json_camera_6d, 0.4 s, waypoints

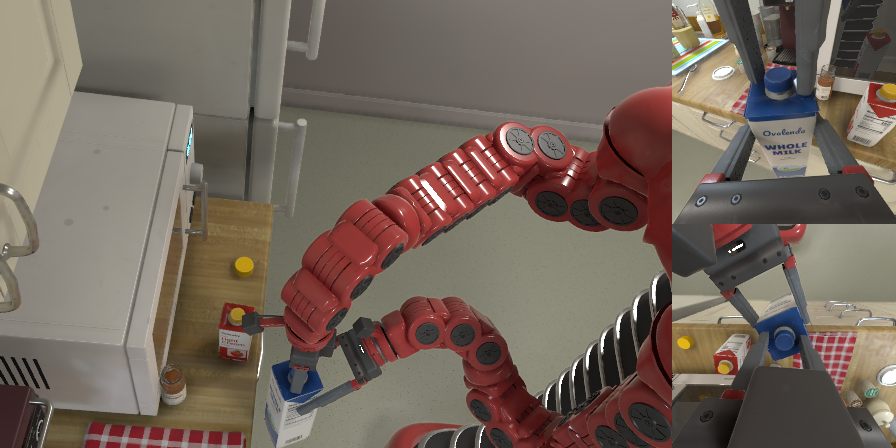R -59 232 1148, -14 57 81, -10 80 -59, 40. L -65 271 1201, -88 47 5, -39 -77 50, 63. Camera 1280, 14 -57 -81
{"right": {"position": [-0.059, 0.232, 1.148], "rotation": [0.985, 0.166, 0.051, -0.105, 0.804, -0.585], "gripper": 0.040}, "left": {"position": [-0.065, 0.271, 1.201], "rotation": [-0.279, -0.422, -0.862, -0.385, -0.774, 0.503], "gripper": 0.063}}

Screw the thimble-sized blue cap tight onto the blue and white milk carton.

{"right": {"position": [-0.058, 0.232, 1.149], "rotation": [0.985, 0.165, 0.050, -0.105, 0.804, -0.585], "gripper": 0.000}, "left": {"position": [-0.064, 0.269, 1.200], "rotation": [-0.274, -0.425, -0.863, -0.385, -0.773, 0.504], "gripper": 0.058}}
